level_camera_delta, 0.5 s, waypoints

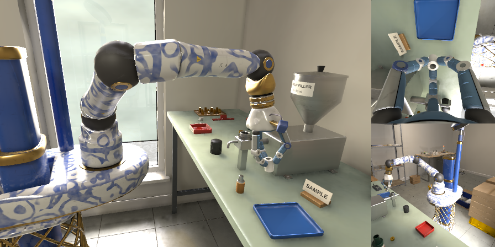R 230 266 533, 21 98 -7, -90 22 39, 19, tips 0 -18 146, 15 8 146, -15 9 146. Base. Camera 396, 1 30 95, 100 -2 0

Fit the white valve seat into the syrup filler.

R489449613502475510485t500504498i494497497m505497497 B500500500
